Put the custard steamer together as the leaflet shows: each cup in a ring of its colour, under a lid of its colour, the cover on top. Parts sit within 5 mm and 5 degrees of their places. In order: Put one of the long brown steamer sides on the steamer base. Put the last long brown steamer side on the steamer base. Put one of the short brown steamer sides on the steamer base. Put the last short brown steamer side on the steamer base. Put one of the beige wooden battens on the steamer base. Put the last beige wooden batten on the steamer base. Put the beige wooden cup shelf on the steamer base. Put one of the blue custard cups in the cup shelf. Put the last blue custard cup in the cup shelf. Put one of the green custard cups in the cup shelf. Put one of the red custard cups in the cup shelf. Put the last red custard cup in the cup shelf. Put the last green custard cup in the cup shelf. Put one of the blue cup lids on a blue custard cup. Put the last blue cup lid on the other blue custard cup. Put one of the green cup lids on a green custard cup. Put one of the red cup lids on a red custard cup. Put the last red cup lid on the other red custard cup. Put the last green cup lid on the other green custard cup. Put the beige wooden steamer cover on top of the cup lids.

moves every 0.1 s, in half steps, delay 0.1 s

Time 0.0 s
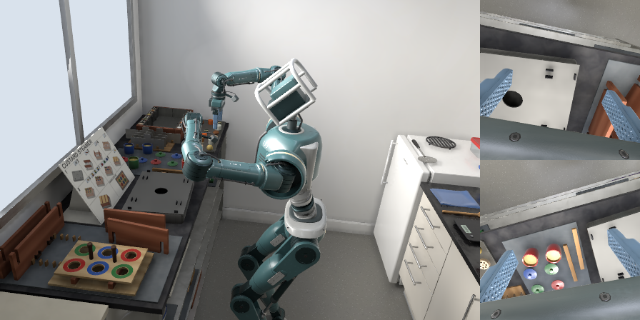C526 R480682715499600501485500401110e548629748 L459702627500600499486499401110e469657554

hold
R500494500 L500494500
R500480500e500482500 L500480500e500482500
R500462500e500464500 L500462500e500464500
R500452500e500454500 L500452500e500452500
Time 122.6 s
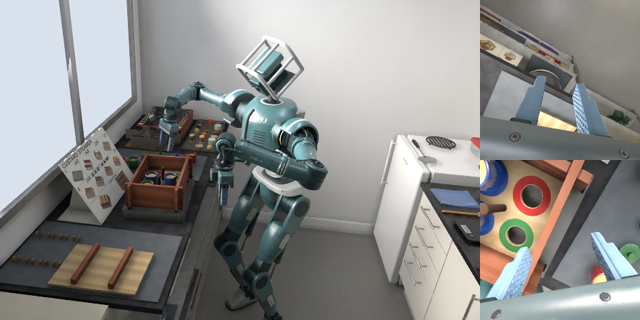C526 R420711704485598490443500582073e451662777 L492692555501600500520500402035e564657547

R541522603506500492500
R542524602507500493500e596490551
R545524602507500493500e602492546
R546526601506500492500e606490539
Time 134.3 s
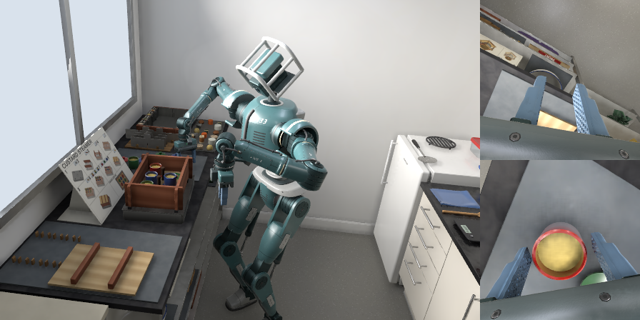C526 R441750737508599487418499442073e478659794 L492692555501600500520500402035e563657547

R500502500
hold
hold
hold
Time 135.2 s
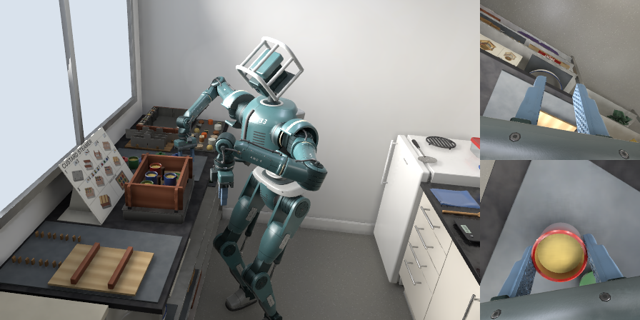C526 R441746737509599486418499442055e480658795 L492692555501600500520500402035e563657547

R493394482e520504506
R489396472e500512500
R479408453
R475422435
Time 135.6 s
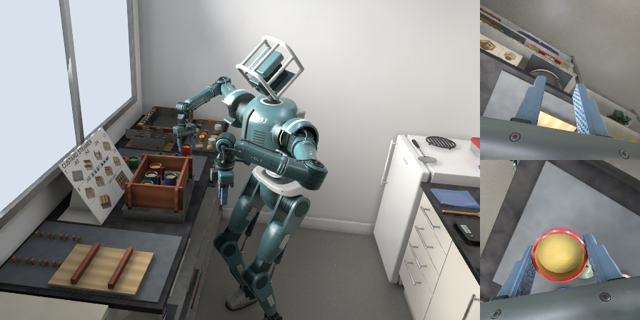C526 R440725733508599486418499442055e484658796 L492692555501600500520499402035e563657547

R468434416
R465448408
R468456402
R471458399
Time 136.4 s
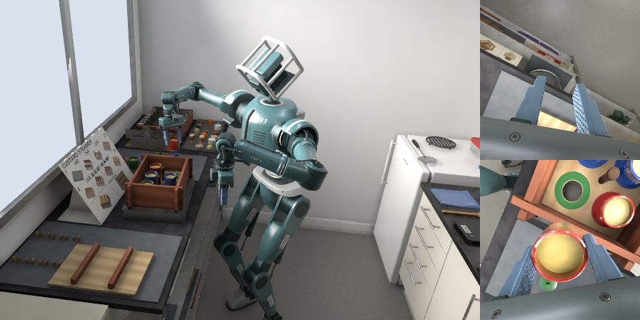C526 R428703696509599486418500442055e447662773 L492692555501600500520499402035e563657547

R491476391
R493478391
R498482390
R502484388
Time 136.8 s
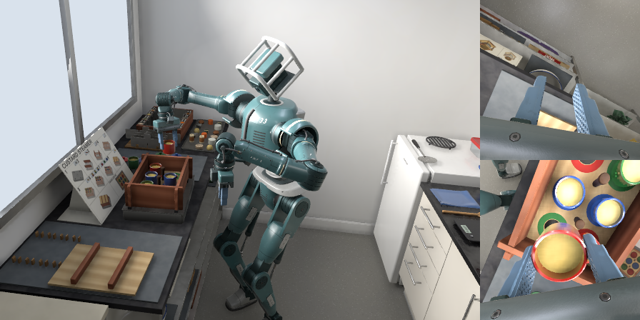C526 R427698673510599486418500442055e433661753 L492692555501600500520499402035e563657547

R506490390
R509494393
R509500407e489488412
R510508425
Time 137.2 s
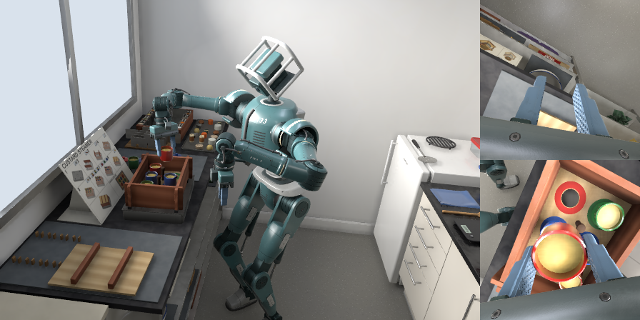C526 R428695650510599486418500442055e427660730 L492692555501600500520499402035e563657547

R507534451
R506558469
R500562486
R500546494
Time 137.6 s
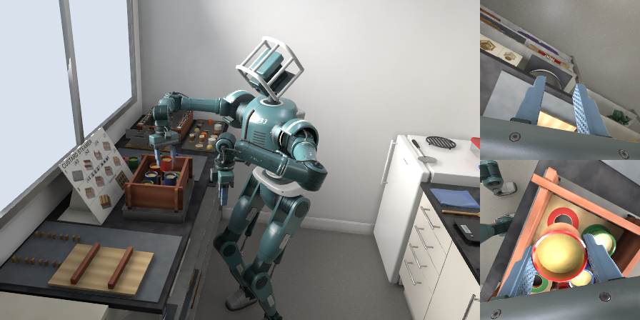C526 R429702638510599486418500442055e426661719 L492692555501600500520500402035e563657547

R500524500
hold
hold
hold
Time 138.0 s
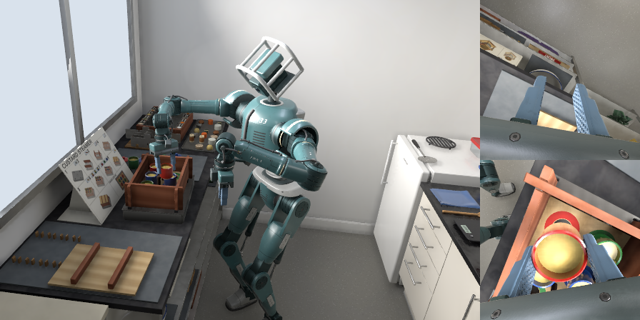C526 R429708637509598485418499442055e426664719 L492692555501600500520500402035e563657547

R500520500
R501542501
R501566501499498499500
R500574500
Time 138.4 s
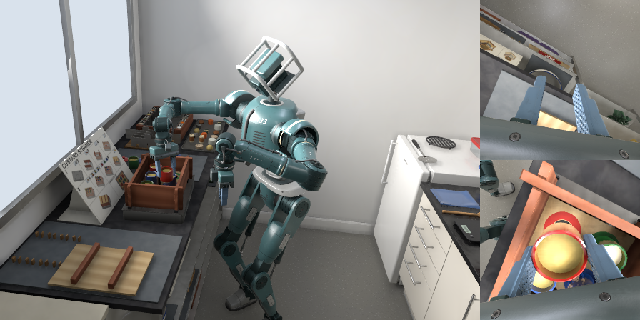C526 R429714637510598485418499442055e426666720 L492692555501600500520500402035e563657547

R500574500
R500562500
R500544500
R500528500
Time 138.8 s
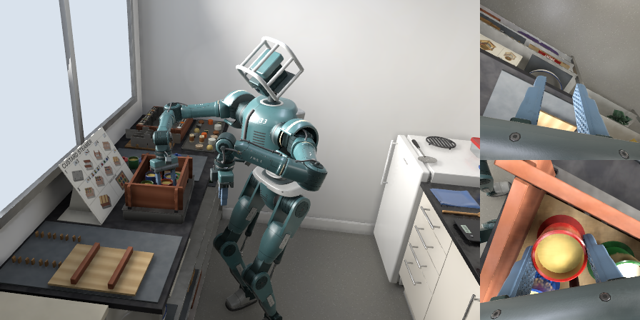C526 R429729637510598485419500442055e427673720 L492692555501600500520500402035e563657547

R500512500
R500504500500502500510
R500500500
R500500500500500500500
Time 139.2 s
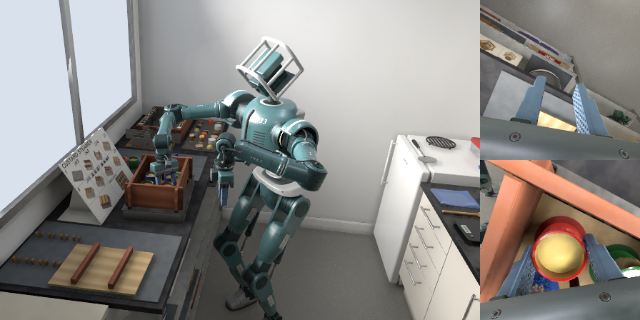C526 R429731637510598485418499442065e427675720 L492692555501600500520500402035e563657547

hold
hold
hold
R500476500
R500450503
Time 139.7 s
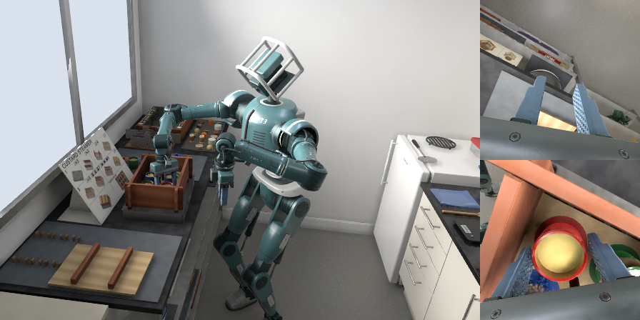C526 R429732637510598485419499442065e427675720 L492692555501600500520500402035e563657547

R497422506
R491408514501502501508
R477412537503506500500
R464432561504510499500
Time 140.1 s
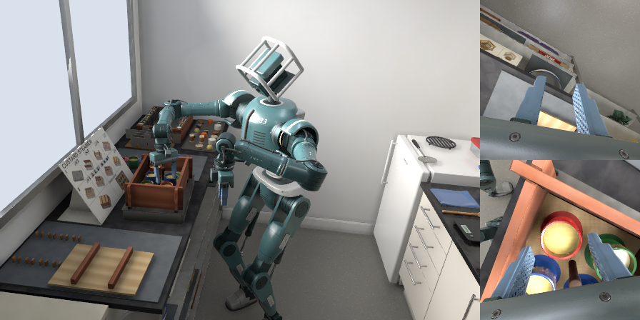C526 R429717639509598485418499442070e426669721 L492692555501600500520500402035e563657547

R453462580506512500500
R447488592506514500500e510486572
R444506595504514501500e514492574
R444512595506514503500
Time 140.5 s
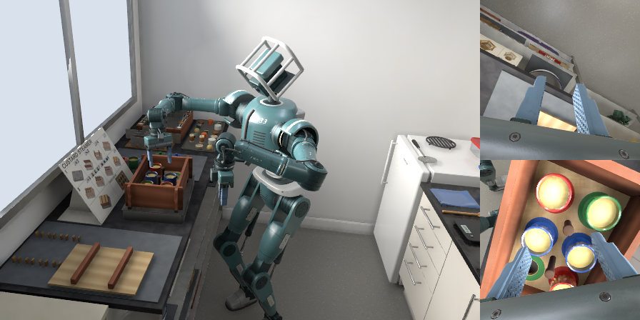C526 R420708654508599487414501449073e427664734 L492692555501600500520500402035e563657547

R444514595507514501500
R444514595507516501500
R443512593506516503500
R443512593504514501500
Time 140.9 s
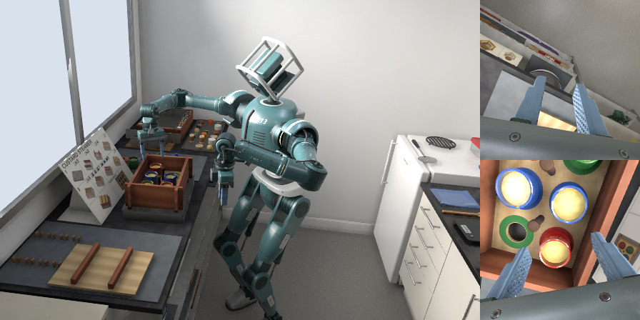C526 R406711676505599491408501460073e432664751 L492692555501600500520500402035e563658547

R444512595504514501500
R444514595506514503500
R444514595506514503500
R443512593506514503500
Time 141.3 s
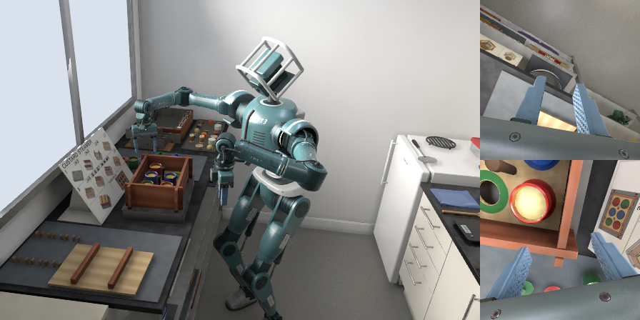C526 R396713694504600493405501469073e436665759 L492692555501600500520500402035e563658547

R443512593506516503500
R444514595506516503500
R446518593506514503500
R447522589504514501500e507498510
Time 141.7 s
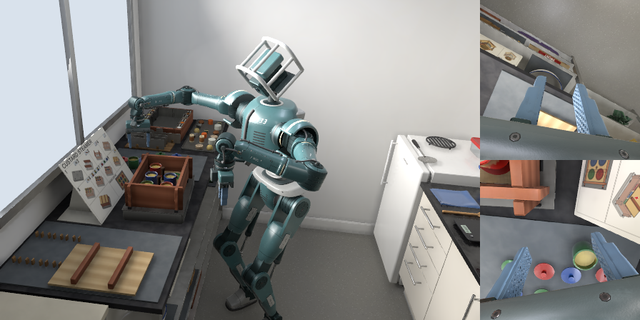C526 R384716713502600496402501480073e439665765 L492692555501600500520500402035e563658547

R453540580504512501500e506502506
R460558568503510503500e501508501
R472574548503508503500
R482580527
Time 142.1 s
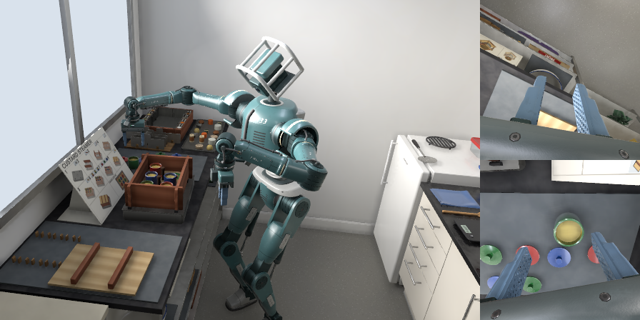C526 R374726732500600499401500489073e440667765 L492692555501600500520500402035e563658547

R491570511501502501500
R499554504
R500530500
hold
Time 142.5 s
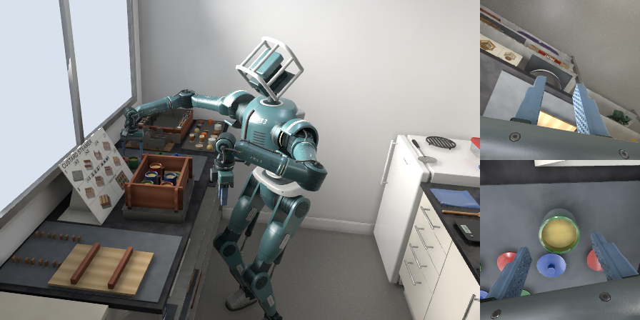C526 R372738734500600500400500491073e439670764 L492692555501600500520500402035e563658547

hold
hold
R501522499
R500544497
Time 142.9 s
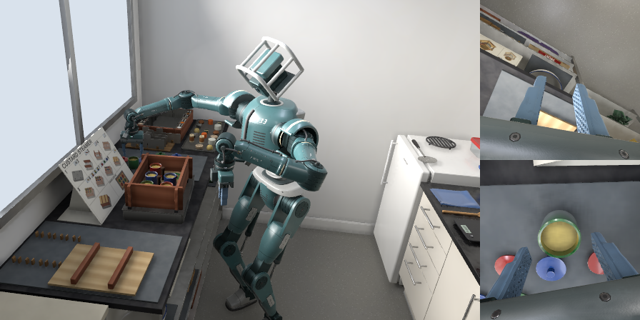C526 R372740734499600500400499491073e439670764 L492692555501600500520500402035e563658547

R500552497
R500544497
R501526499
R500512500499500501472
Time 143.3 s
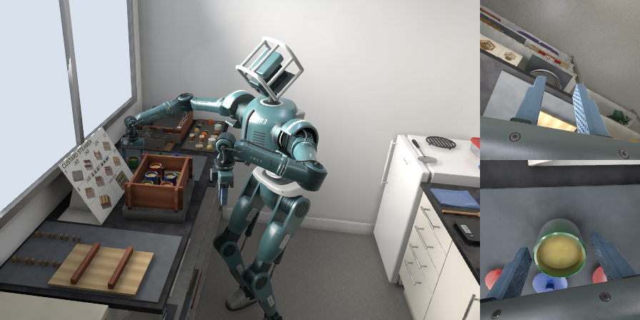C526 R372750733500600500400500491073e438673762 L492692555501600500520500402035e563658547

hold
R500502500500500500500
hold
hold
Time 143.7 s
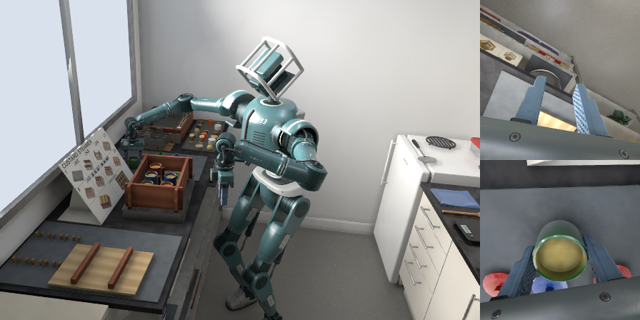C526 R372750733499600499400499491056e438674762 L492692555501600500520500402035e563658547

R501480501
R503456500
R510426493500504500500
R523412483500508500500
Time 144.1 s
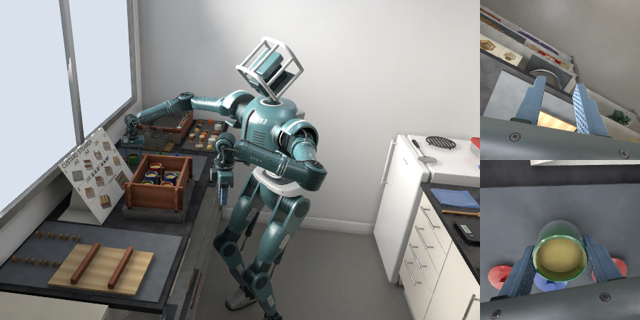C526 R372745733499600500400499491055e439672763 L492692555501600500520500402035e563658547

R543416472500516500500
R562430461500522500500
R575438451500526500500
R578440445500528500500
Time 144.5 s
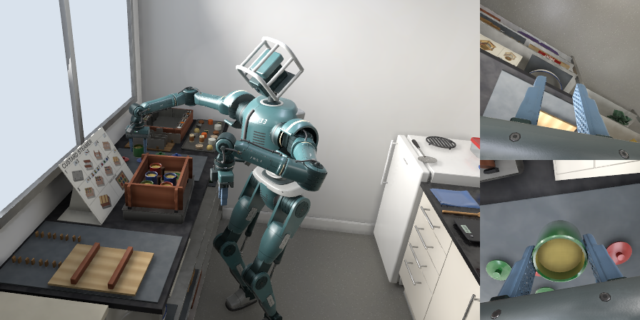C526 R382728727499600500400499503055e443667769 L492692555501600500520500402035e563658547

R579440441499530499500
R579442441499532499500
R579444438499534499500
R579448435499536499500
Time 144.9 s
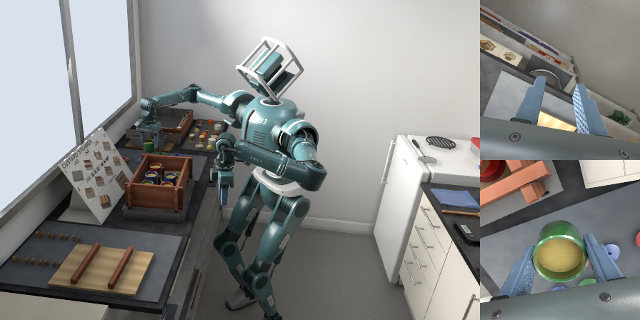C526 R399716715498600500403498525055e446665773 L492692555501600500520500402035e563658547

R577452432499536499500e483488483
R572458431500538497500e477488477
R570464431500538500500e472490469
R565470432500538500500e472494460
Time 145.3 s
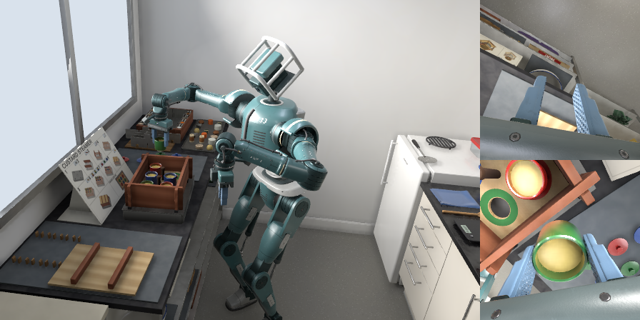C526 R414706702499600500413499550055e444663771 L492692555501600500520500402035e563657547

R558474434499538499500e469492457
R551478435499538499500e468492450
R544486439500536500500e469492452
R537494446500532500500
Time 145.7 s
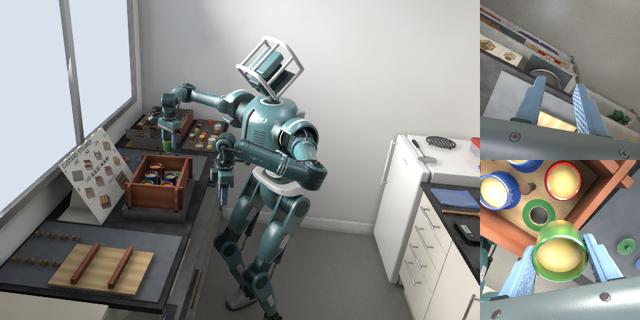C526 R426702688498600500430499571055e438661762 L492692555501600500520499402035e563657547

R527508459499524499500
R517522475499516499500
R507534487500508500500
R501536496500504500500
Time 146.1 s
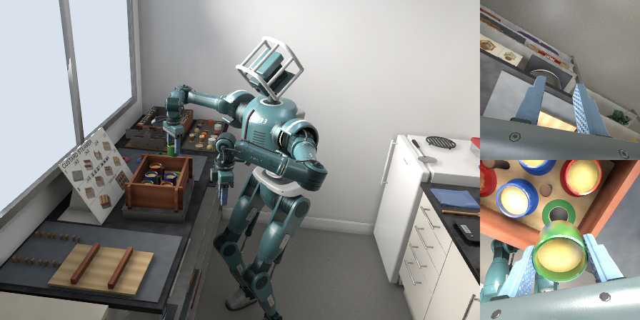C526 R431704680499600500441500581055e434661755 L492692555501600500520500402035e563657547

R500524500
hold
hold
R500500500
R500504500
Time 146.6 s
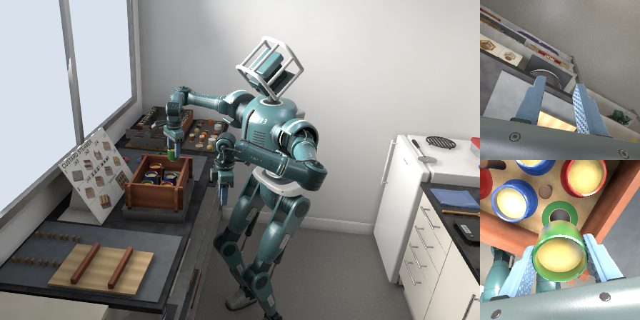C526 R431708680499600500442500582055e434663754 L492692555501600500520500402035e563657547

R500520500
R500542500
R500564500
R499574501499500501500
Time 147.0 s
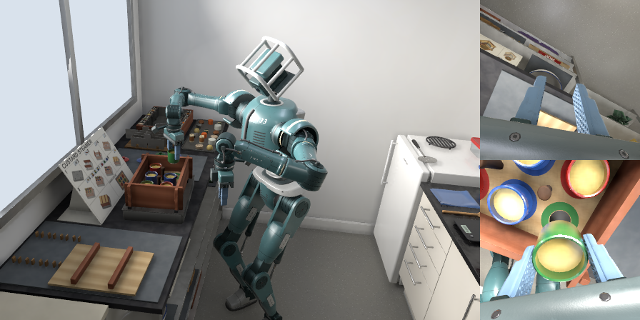C526 R431713680499600500442499582055e434665755 L492692555501600500520500402035e563657547

R500572500
R500562500
R500546500
R500528500
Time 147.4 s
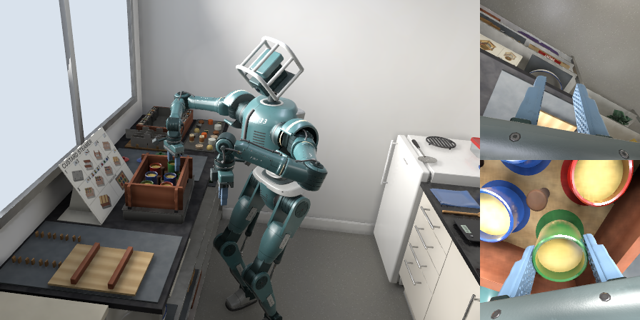C526 R431728680498600499442499582055e434670755 L492692555501600500520500402035e563657547

R500512500
R500506500500500500510
hold
hold
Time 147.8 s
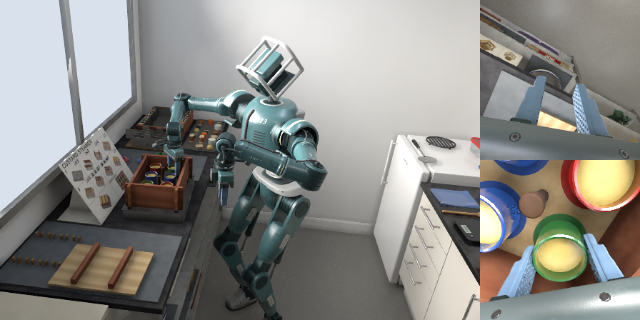C526 R431732680498600499442499582060e434671755 L492692555501600500520500402035e563657547

hold
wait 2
R500474500e499484501
R500446503500500500470
R497420506
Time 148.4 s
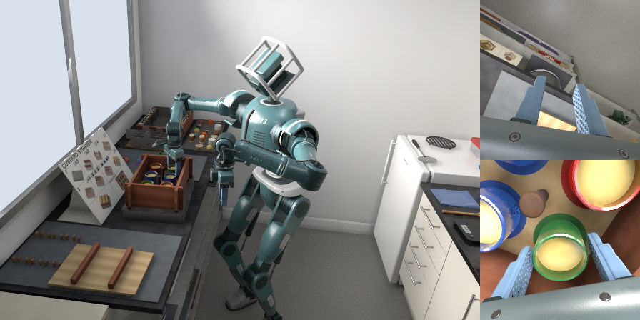C526 R431730680498600499442500582065e434670755 L492692555501600500520500402035e563657547

R493412513
R479432530
R463464551
R450492572
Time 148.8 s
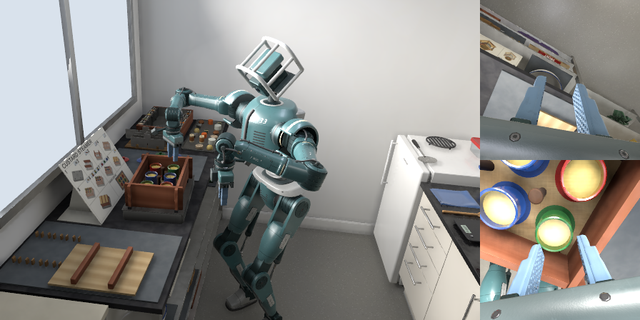C526 R429714683498600499442500582037e436665758 L492692555501600500520500402035e563657547

R440502585
R436510592
R435512593
R435516593
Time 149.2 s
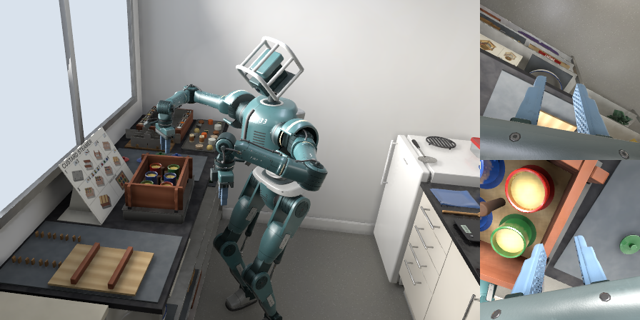C526 R417714700498600499442500582035e444664770 L492692555501600500520500402035e563657547

R435518593
R436522592503500500500
R436524592
R437528590
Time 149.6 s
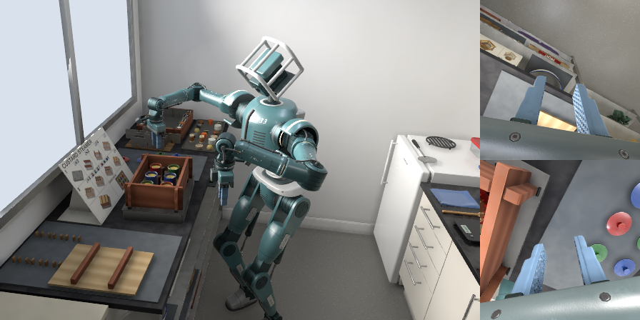C526 R404717719499600500442500582035e451664778 L492692555501600500520500402035e563657547

R437532590
R437534587500500500500
R439536586
R442538580
